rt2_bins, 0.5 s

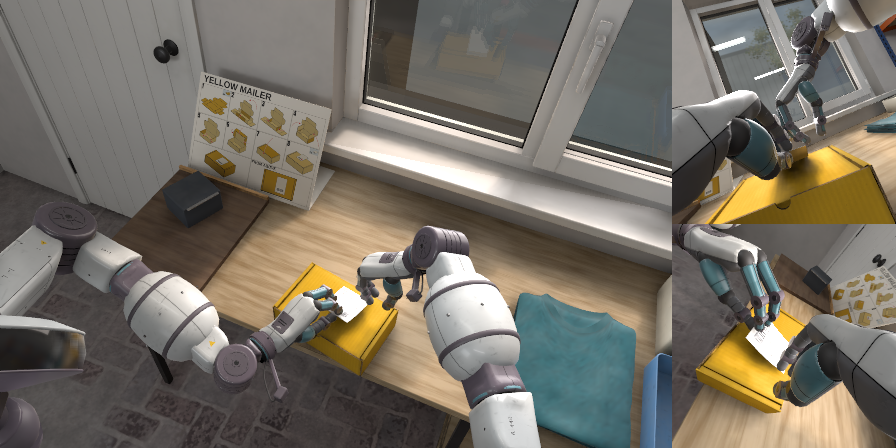R 761 -219 888, -2 -7 -100, 14 99 -7, 19, tips 21 38 154, 30 78 155, 5 78 155. L 681 -139 886, 72 -34 -61, -62 7 -78, 2, tips 22 -48 151, 30 -68 153, 6 -72 154. Base. Camera 101 -394 1895, 61 27 -75, 43 -90 3

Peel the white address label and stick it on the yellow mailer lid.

0 125 140 126 128 128 128 214 128 128 128 128 128 128 128 128 128 124 128 113 128 128 128 221 127 135 130 128 124 129 128 126 129 128 128 128
